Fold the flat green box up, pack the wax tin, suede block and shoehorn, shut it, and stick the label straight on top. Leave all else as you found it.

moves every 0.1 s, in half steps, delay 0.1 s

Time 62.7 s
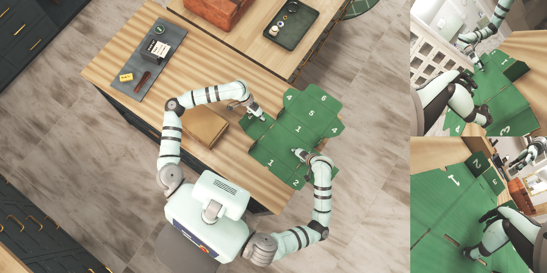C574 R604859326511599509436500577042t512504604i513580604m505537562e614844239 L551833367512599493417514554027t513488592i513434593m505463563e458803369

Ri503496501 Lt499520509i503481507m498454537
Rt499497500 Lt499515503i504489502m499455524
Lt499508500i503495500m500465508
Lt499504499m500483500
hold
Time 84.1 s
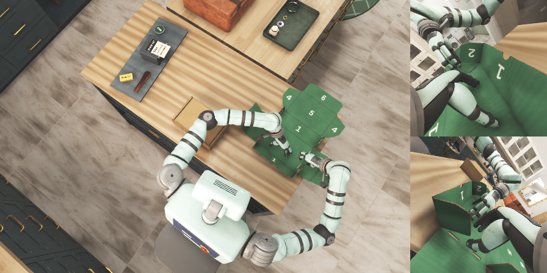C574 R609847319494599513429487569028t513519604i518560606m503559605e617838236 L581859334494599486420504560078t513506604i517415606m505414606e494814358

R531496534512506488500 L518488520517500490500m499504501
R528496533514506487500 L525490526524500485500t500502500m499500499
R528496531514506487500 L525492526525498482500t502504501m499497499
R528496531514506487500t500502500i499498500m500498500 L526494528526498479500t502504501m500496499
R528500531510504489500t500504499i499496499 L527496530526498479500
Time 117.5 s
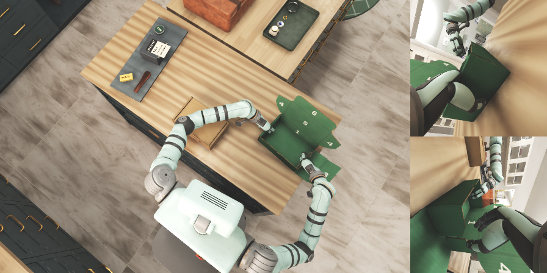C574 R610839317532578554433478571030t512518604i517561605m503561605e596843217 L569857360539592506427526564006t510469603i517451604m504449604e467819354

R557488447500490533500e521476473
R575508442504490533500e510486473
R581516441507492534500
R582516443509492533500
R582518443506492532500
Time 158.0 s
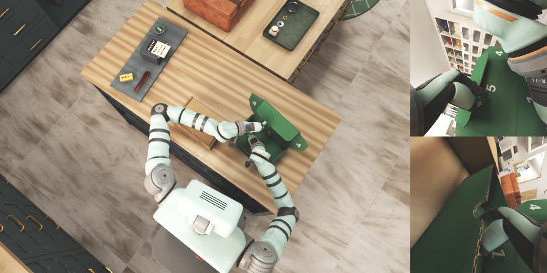C574 R553859345532593516459498591055t514505605i518573605m504573605e582839256 L555819354551573545416553509000t510464602i520459605m502457605e444800362

L466498513474480505500t499510501i500489501m500489501
Rt509503500i500499501 L465496514471478504500t500510501i500487501
L463496515471478504500i500492500m501491500
Rt509504500 L461496516470480507500t501503501i499497500m501496500
L461498520471480509500t501501501m501499500
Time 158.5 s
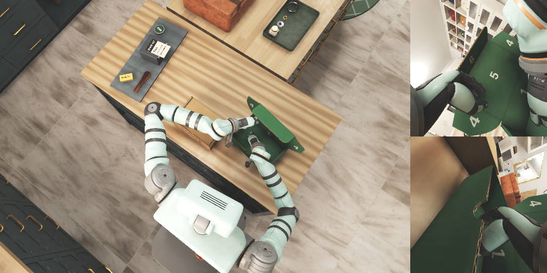C574 R553859345532593517459498591055t513505605i518573605m504573605e582840256 L545818357541585533415548480016t510475603i520446606m502446606e438796362

L460500527469482510500t502500501i499500500
Rt509504500 L457502535468486512500i499500499m500501499
Ri501500500 L455506545470492516500
Rt508504500 L453510552471496518500
L454512558469500519500t501499500i499500500m501501500
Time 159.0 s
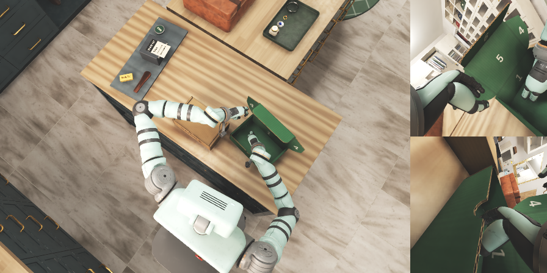C574 R553859345532593517459498591055t513505604i518573605m504573605e582840255 L532820367526596511414529457016t512475605i518447605m503446605e428787360

L455514565469502519500
L457514566470504520500
Rt508505500 L469516562472512515500
L487520559475520507500
Rt508505501 L509520549481526498500
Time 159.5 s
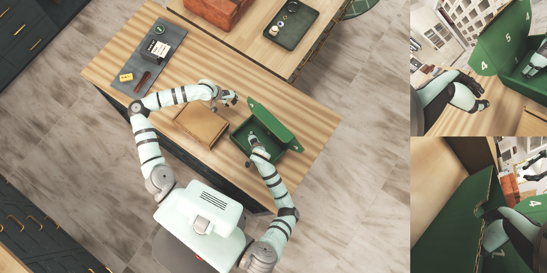C574 R553859344532593517459497591055t513505604i518573605m504573605e582840255 L520825385510597479408501461015t513474605i517447605m504447605e426785360

L526518539488530488500
L534518531493530484500
L540518526496530482500
L542518525496530482500
Rt507506500i501500501 L544516524496528482500
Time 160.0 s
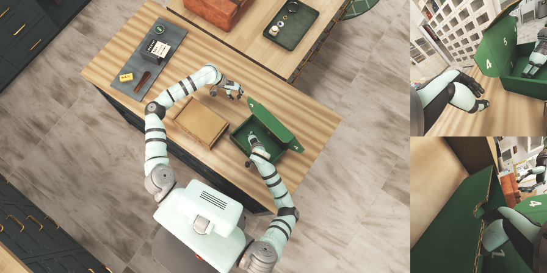C574 R553859345532593517459498591055t513505605i518573605m504573605e582840255 L528830393515594468402512486015t513474605i517447605m504447605e439795362

L550514512496528482500
L556514498497526484500e600526487
L556512479497518488500e574528484
L552506459e528524489
Ri501500500 L527500457502500499500
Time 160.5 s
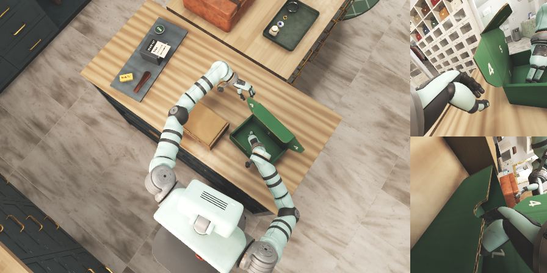C574 R553859344532593517459497591055t513505605i518573606m504573605e582840255 L544834390521589460404526508015t513474605i517447605m504447605e463804360

L494500463501500497500
L474500468502502495500
L465498467504504489500
Rt506506500 L467498462504506485500
Ri501499499 L473496455504508485500
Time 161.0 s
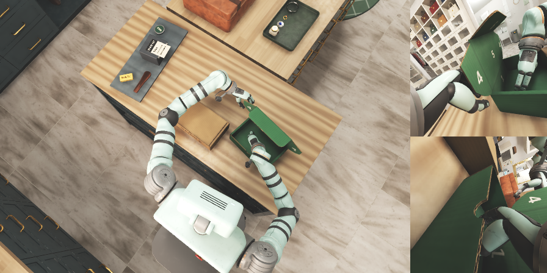C574 R553859344532593517459497591055t513505604i518573606m504573605e582840255 L538834380527589463406533511015t513474605i517446606m504447605e447811359

L484494450502508486500i501502500
L497494446502506486500
Ri501500500 L512494449504506485500
L523494454504508485500i501500500
Rt506507501i502500501 L523496468501506488500i501498500
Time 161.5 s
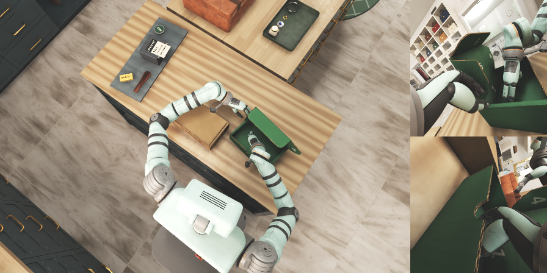C574 R553859345532593517459498591056t513505604i517573604m504573605e582840255 L539832367537586465413545519013t513474605i518448605m504449605e439817357

L513498485
Rt506508501 Li500499500m500497501
hold
hold
L479498498500500504500m500497500
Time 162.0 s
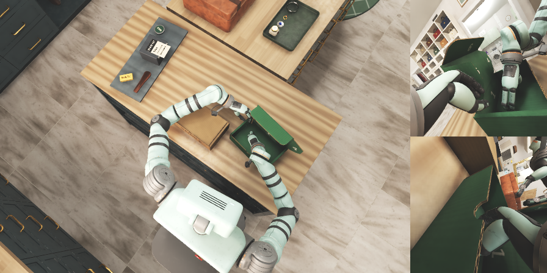C574 R553859344532593517459498591055t513505605i518573605m504573605e582840255 L540832365539585465414548519014t513474605i518447605m503448605e440819356

L440498499500500509500e445480499
L412494496497500508500
Rt505507500 L404490487t500501500i500499500
Ri501499501 L439492482504498505500t500506500i500494500m500495500
Rt504506500 L496498477511496510500t500512500i500488500m500490500
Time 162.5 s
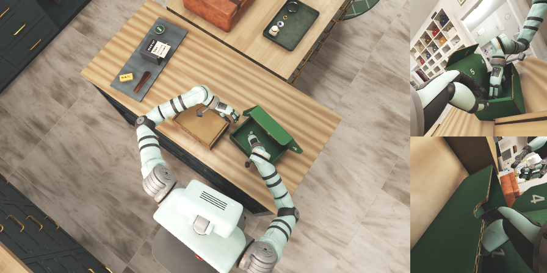C574 R553859344532593517459498591055t513505605i518573605m504573605e582840255 L520831362535587466412543518018t513476605i518446605m503444605e421814353

R509492491t501507500i501493500m500494500 L533502476513496514500t500516500i500484500m500485500
R512454479t501511500i501490500m500488500 L543502474516496515500t500515500i500485500m500486500
R511416471t499511499m500488500 L542502472517494514500
R508402464t499510500i499490500m500488500 L536500468517494512500
R517410455501504506500t499510500i499488500m500490500 L535500466517494512500
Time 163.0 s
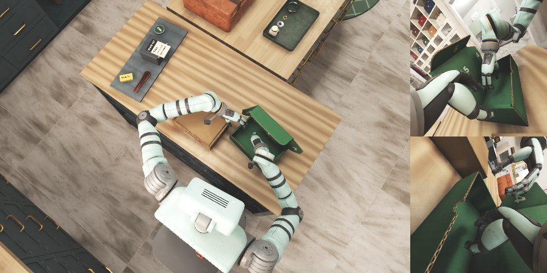C574 R555847341531593517459497591033t513517604i518564606m504562605e585837255 L529833357525594479406529519053t512493605i518428605m503428605e425809356

R535424447501506517500i500493500m500495500 L539500469515494513500
R553448443502508523500t500503500i500495500m500496500 L542502472515494513500
R562472443502510528500t500506498i500494498m500497499e535508438 L542504472517494514500
R564486442502510532500t502517494i499486496m500493498e527516428 L541506470517496514500
R561488441500510533500t500503499i500497499m500499500e525514425 L540510468515496513500
